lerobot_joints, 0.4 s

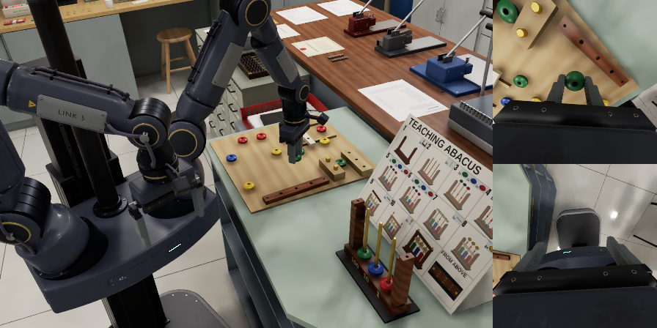R joints -56 22 -10 107 -11 67 52, 308 16 1040, 0 0 -100, 0 -100 0, 110. L joints 54 16 -34 116 14 31 -76, 97 544 843, 0 0 -100, 33 -94 0, 33. Torso joints 505. Base. Camera 927 -244 1613, -67 48 -57, 63 77 -9
{"right_j1.pos": -55.8, "right_j2.pos": 21.9, "right_j3.pos": -9.8, "right_j4.pos": 106.7, "right_j5.pos": -11.0, "right_j6.pos": 66.8, "right_j7.pos": 52.0, "right_grip.pos": 100, "left_j1.pos": 54.1, "left_j2.pos": 16.0, "left_j3.pos": -33.7, "left_j4.pos": 116.3, "left_j5.pos": 13.7, "left_j6.pos": 30.8, "left_j7.pos": -76.4, "left_grip.pos": 30, "t1.pos": 504.8, "forward.pos": 0.0, "left.pos": 0.0, "turn_left.pos": 0.0}

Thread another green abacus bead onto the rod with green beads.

{"right_j1.pos": -55.8, "right_j2.pos": 21.9, "right_j3.pos": -9.7, "right_j4.pos": 106.7, "right_j5.pos": -11.0, "right_j6.pos": 66.8, "right_j7.pos": 52.0, "right_grip.pos": 100, "left_j1.pos": 35.8, "left_j2.pos": 13.1, "left_j3.pos": -34.6, "left_j4.pos": 113.7, "left_j5.pos": 0.2, "left_j6.pos": 36.7, "left_j7.pos": -59.5, "left_grip.pos": 0, "t1.pos": 504.8, "forward.pos": 0.0, "left.pos": 0.0, "turn_left.pos": 0.0}
